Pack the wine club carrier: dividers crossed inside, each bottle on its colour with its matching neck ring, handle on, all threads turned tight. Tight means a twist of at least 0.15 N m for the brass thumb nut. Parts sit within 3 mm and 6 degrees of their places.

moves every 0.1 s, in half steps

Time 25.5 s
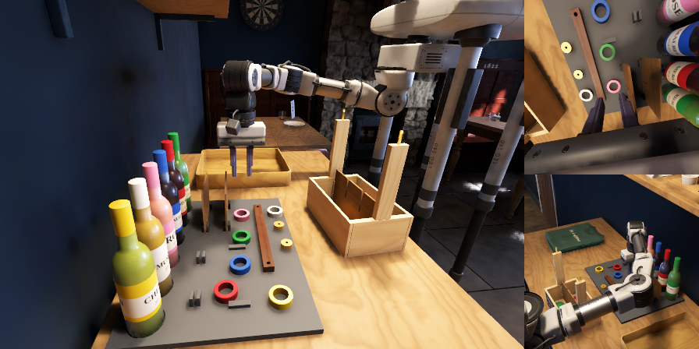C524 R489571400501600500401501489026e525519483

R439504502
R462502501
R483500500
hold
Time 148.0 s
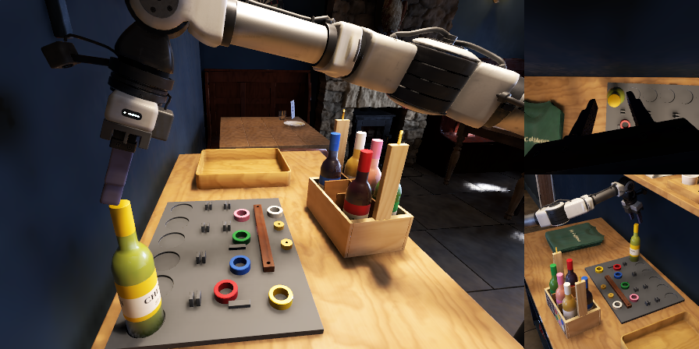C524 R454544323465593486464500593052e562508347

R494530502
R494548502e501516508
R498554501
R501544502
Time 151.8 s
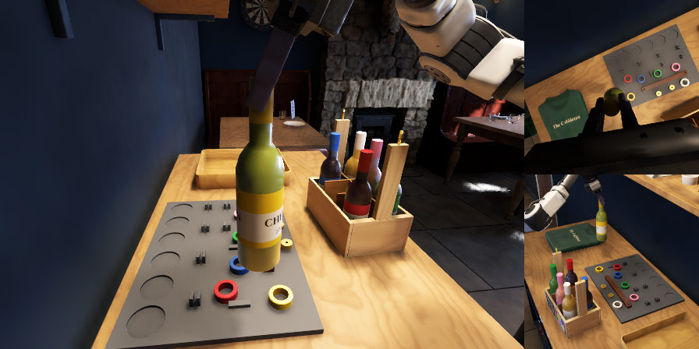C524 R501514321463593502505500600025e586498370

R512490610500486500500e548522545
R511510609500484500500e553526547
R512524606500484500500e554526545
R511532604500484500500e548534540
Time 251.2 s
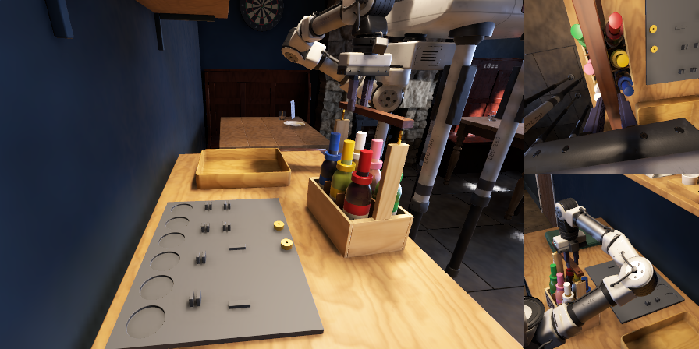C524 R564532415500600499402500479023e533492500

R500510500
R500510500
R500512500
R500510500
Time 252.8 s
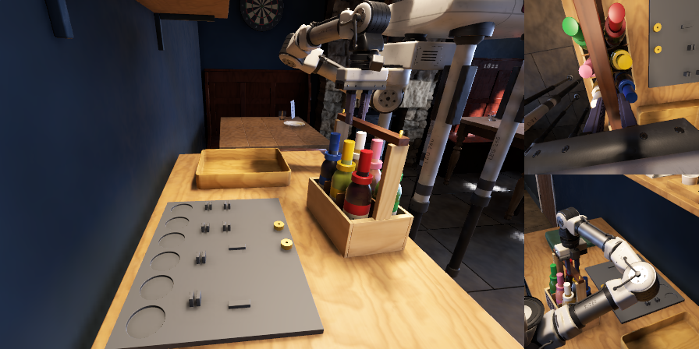C524 R564540415501600498402500479023e531496500

hold
R500498500
hold
hold
hold
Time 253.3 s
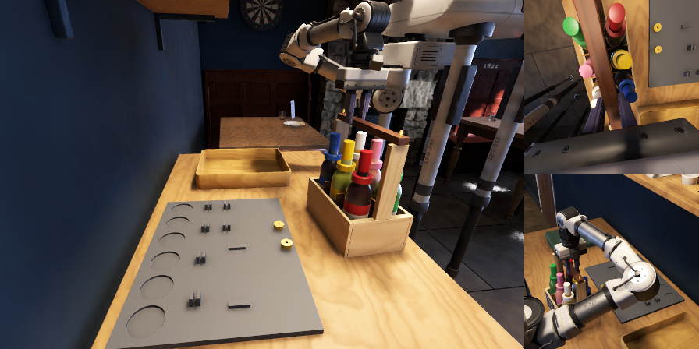C524 R564540416501600498402500479023e532496500

R500498500500500500517
hold
R500498500
R500498500
hold
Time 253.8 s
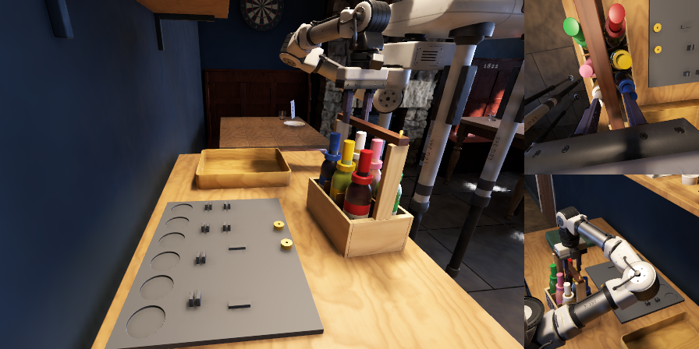C524 R564539416501600498402500479040e532496500

hold
hold
hold
R500482500
R500466500500500500504
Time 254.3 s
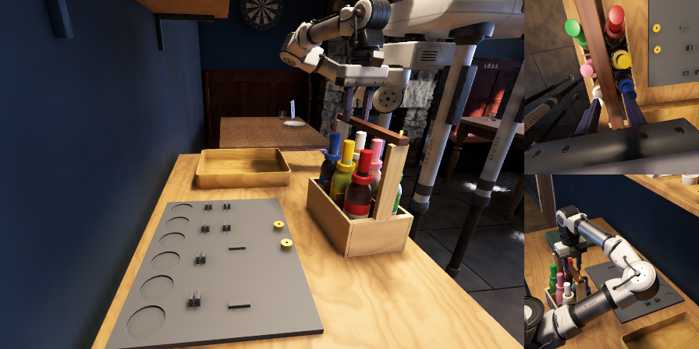C524 R564537416501600498402500479040e532495500

R496462499
R488470496
R464480489
R441490483500498500500
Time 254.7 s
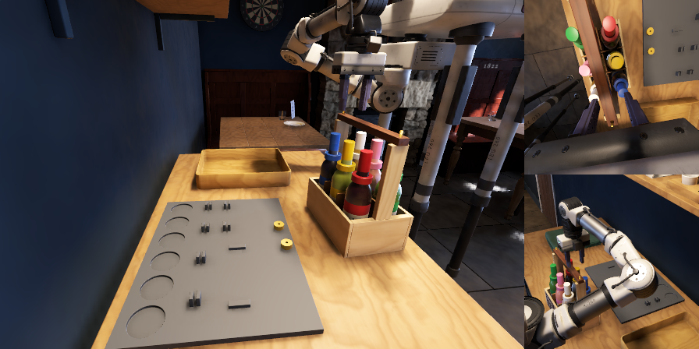C524 R559531414501600498402500479044e532494500

R419502476500496500500
R409516471e491520486
R415542469501496502500e488526485
R428568470501496502500e484536484
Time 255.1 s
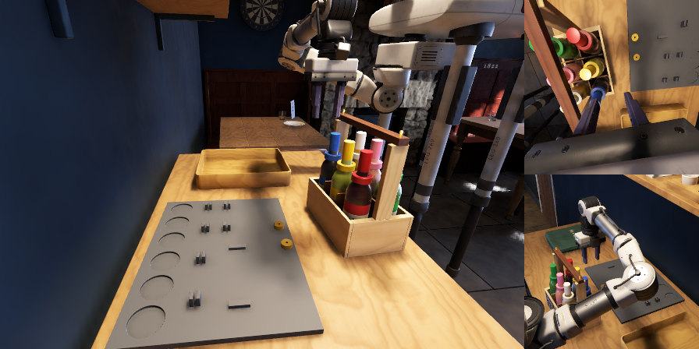C524 R541537408501600499403500476044e530499497

R441590472501496502500e482546485
R451600475501496502500e482550485
R455606476501496502500e484554484
R459606474e485554482
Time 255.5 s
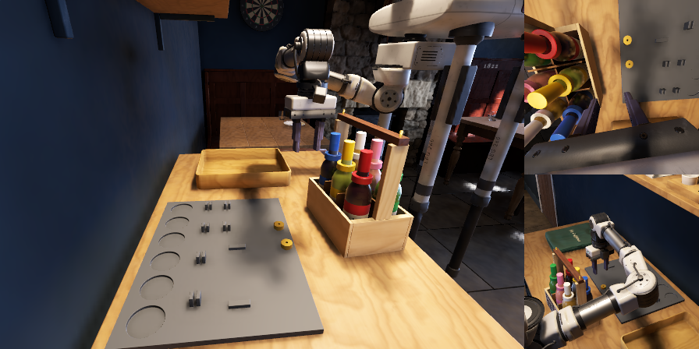C524 R531558403500600500404500474044e527509493

R461606474500496500500e488554479
R461606474500496500500e490554478
R463608473501496502500e491554475
R463604473e494554472
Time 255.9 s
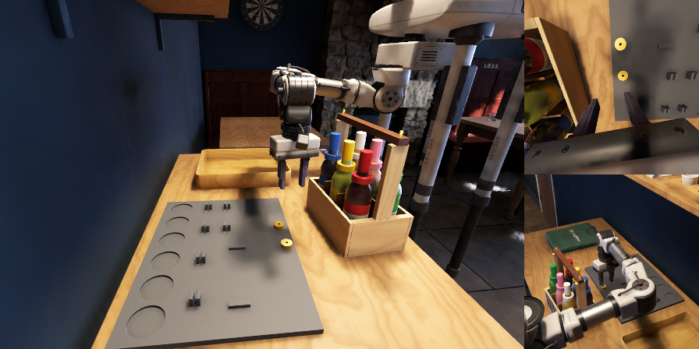C524 R523580397500600501404500471044e524520488

R466594476e496548472
R471582478498498501500e498542477
R479558482
R486536490
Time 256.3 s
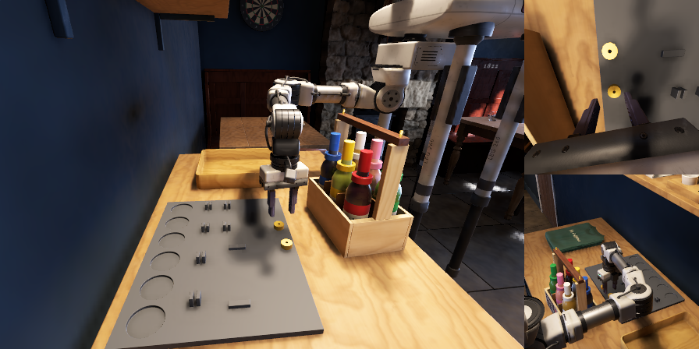C524 R517595393500600500405500470044e524530484

R494516496
hold
hold
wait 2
R497510499500498500500
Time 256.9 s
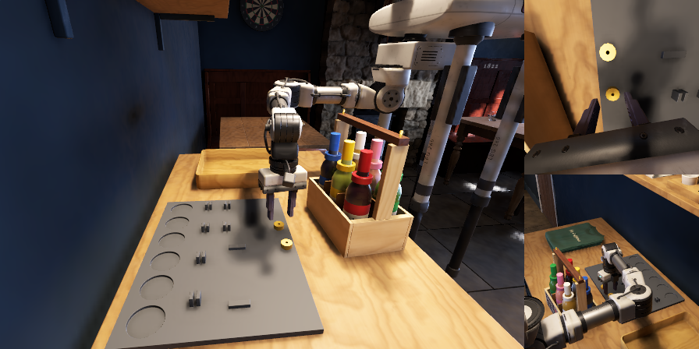C524 R517597392500600500405500470044e524531483

R497522499
R497534499
R497536499
R500532500502500499500
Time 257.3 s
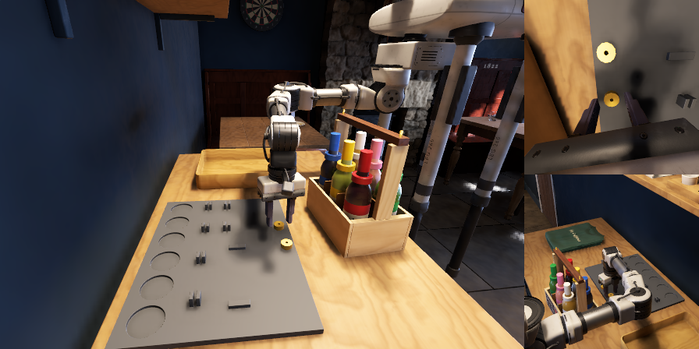C524 R517602392500600500405500469044e524534482

R500520500
R500510500
hold
R500500500
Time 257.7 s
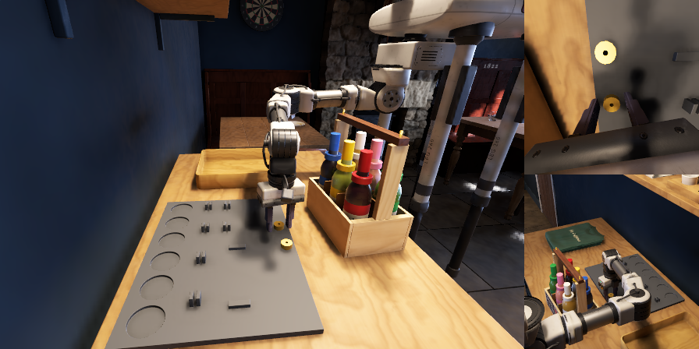C524 R517606392500600501405500469044e524536482

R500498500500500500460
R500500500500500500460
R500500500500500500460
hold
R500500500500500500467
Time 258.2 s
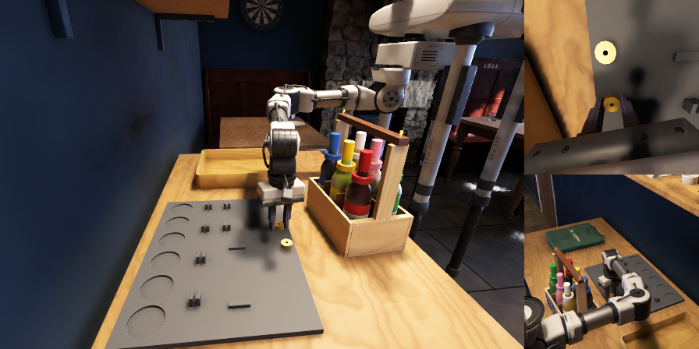C524 R517606392500600501405500469027e524536482

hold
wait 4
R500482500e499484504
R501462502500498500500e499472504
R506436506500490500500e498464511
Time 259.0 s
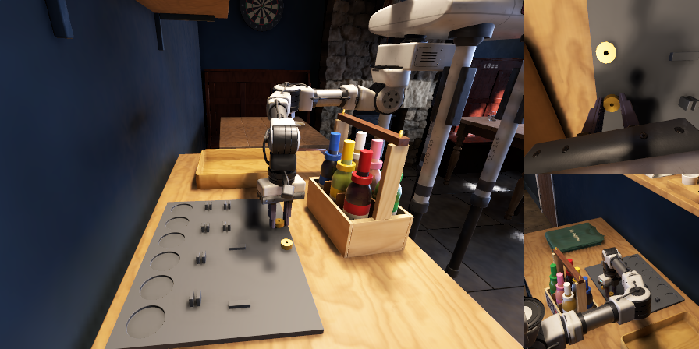C524 R517602392500600500405500469027e524533482

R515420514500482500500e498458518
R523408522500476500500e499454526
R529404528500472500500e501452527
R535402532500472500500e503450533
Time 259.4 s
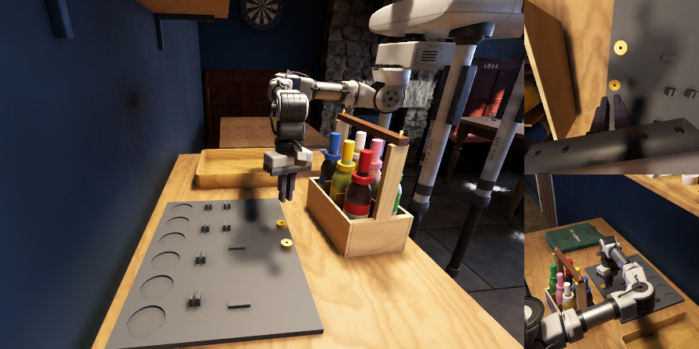C524 R521584396500600500411500454002e524524487

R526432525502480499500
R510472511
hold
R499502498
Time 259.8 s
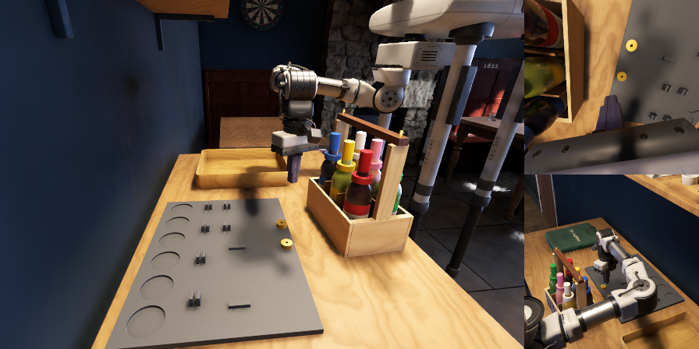C524 R524575400500600501416500446000e524519490

R499506498500500500500
R497518497
R493542492500500500540
R489566487500500500540
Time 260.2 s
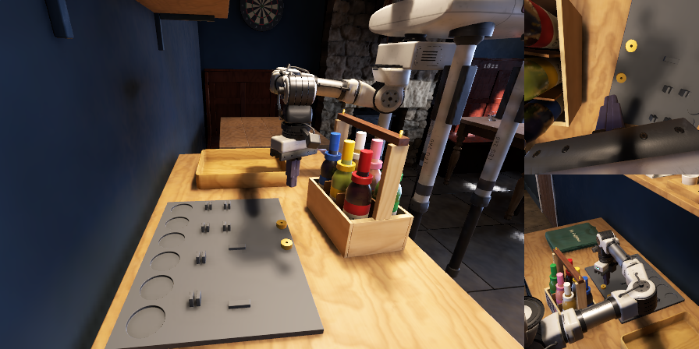C524 R524577399500600501416500446000e524522489

R485578482500500500540e497538484
R484574480498500501540e499532479
R487558481498500501540
R491540486500500500535
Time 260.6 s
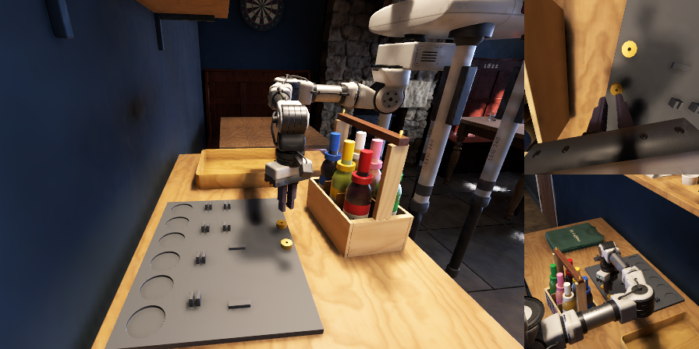C524 R521593395500600500416500446016e524529486

R495522491
hold
R500502500
hold
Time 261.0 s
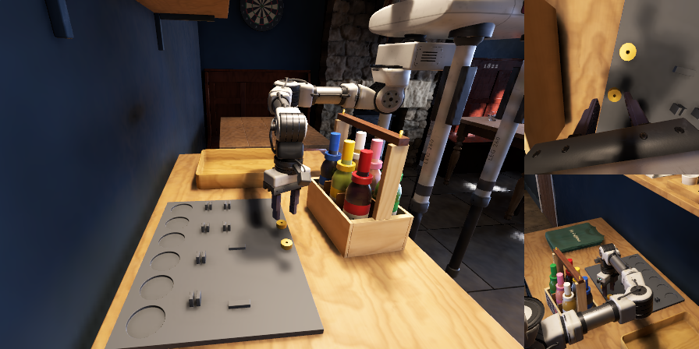C524 R520597394500600501416500446044e524531484

hold
hold
R496510499
R492522501497500499500
R492532501
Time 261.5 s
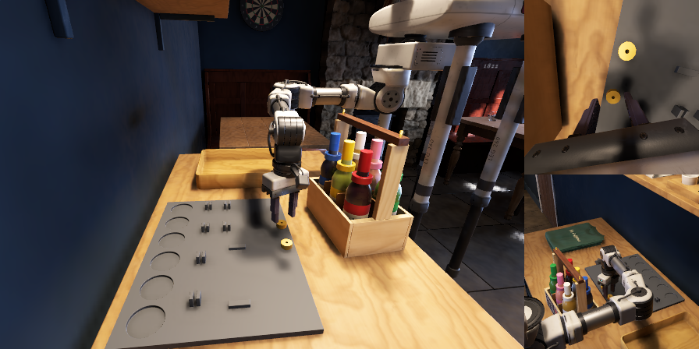C524 R519600394500600500416500446044e524532484

R492536501
R497532499
R500522500
hold
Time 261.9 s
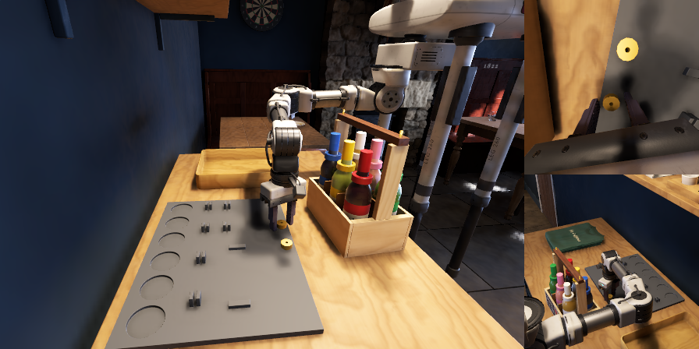C524 R518606394500600500416500446044e524536484

hold
R500500500500498500460
R500500500500498500460
R500500500500500500460
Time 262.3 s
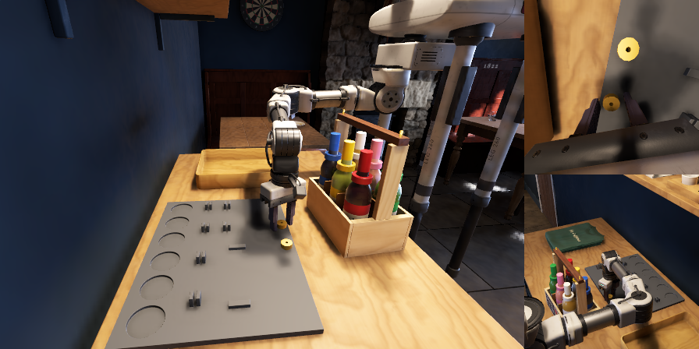C524 R518606394500600499416500446034e524536484

R500500500500502500460
R500500500500500500472
Re501492497
hold
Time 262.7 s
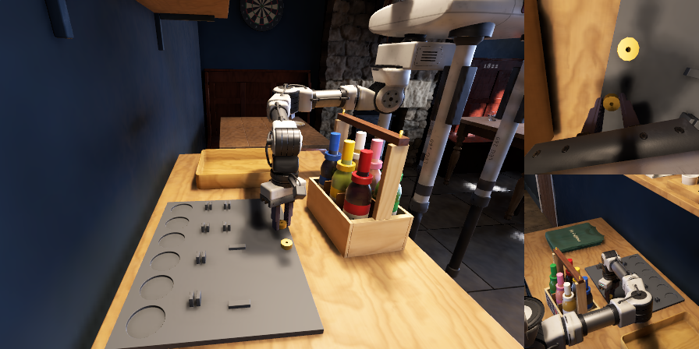C524 R518605394500600500416500446027e524536484

hold
hold
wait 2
R500484500
R501464502
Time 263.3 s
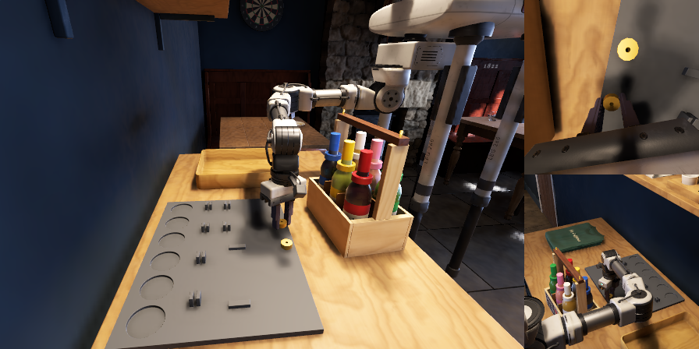C524 R518604394500600500416500446027e524535484

R507438508500494500500
R514420514500488500500e499458515
R521408522500484500500e500448523
R525404529502480499500e502448529
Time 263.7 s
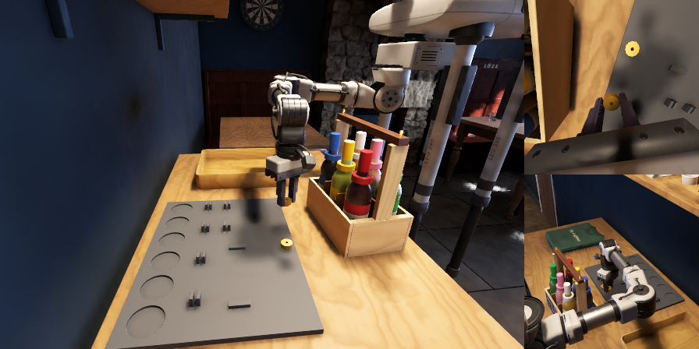C524 R522586397500600499421499438027e524527488

R529402534502480499500e503452533
R534404537500480500500e506452534
R535406539500478500500e506454536
R535406539502478499500e509456531
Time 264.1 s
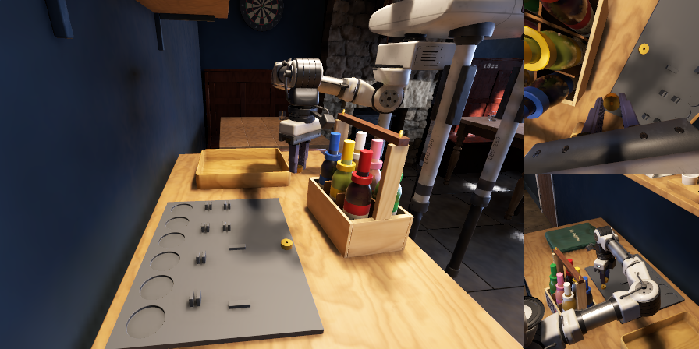C524 R528569404500600499430499428027e525517495

R537406538501480497500e510456528
R537406538501480497500e512458528
R539408539500478500500e512460528
R543410538500478500500e513462525
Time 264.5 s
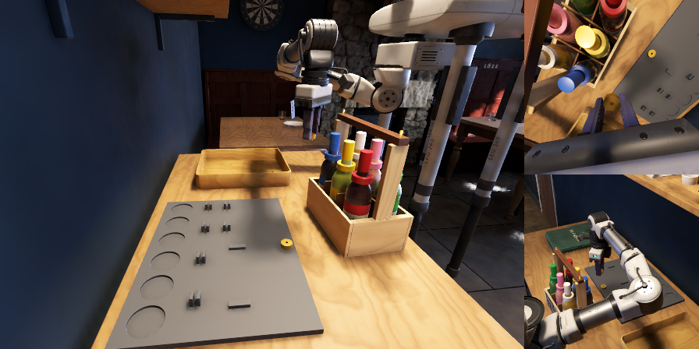C524 R537547414500600499444499417027e527508502

R548414540500478500500e514462523
R555420542502478499500e514466523
R567432544502478499500e514472521
R577444543502478499500e511476519
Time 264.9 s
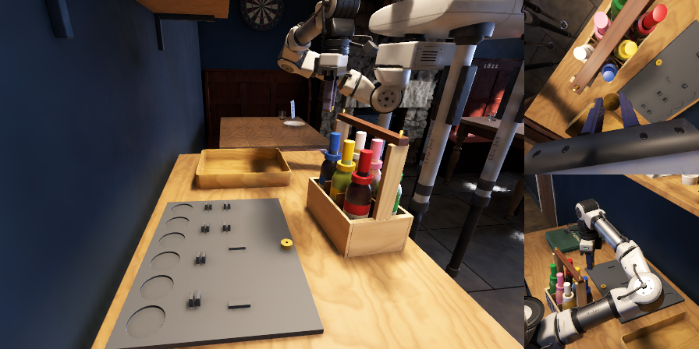C524 R547532422500600500456500410027e530501507

R576458541501482497500e510480516
R570468535501484497500e508484512
R554482526499488498500
R536494517500492500500
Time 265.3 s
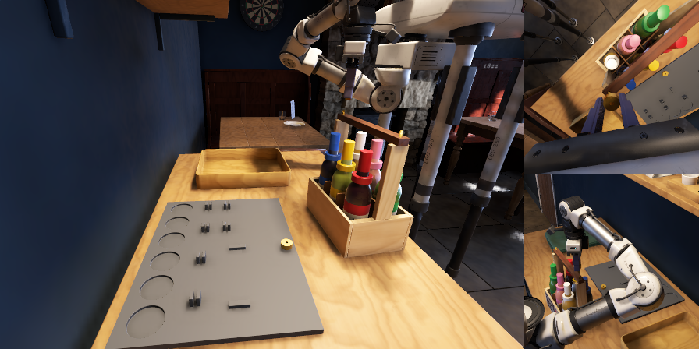C524 R562525430500600500468500405027e532497509

R518508509
R507514502
R499512498
R499504498
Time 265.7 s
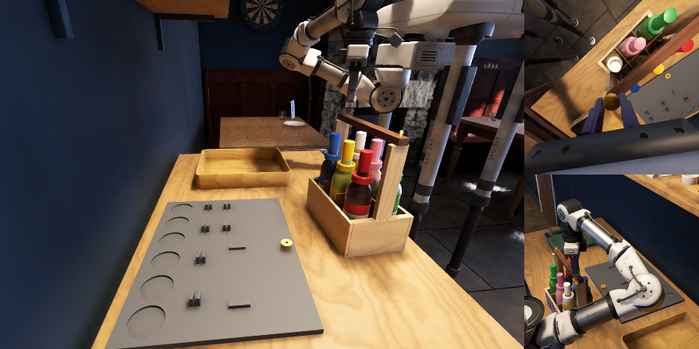C524 R564527430500600500469500405027e532498510

R500500500500498500500
hold
hold
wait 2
R491506503
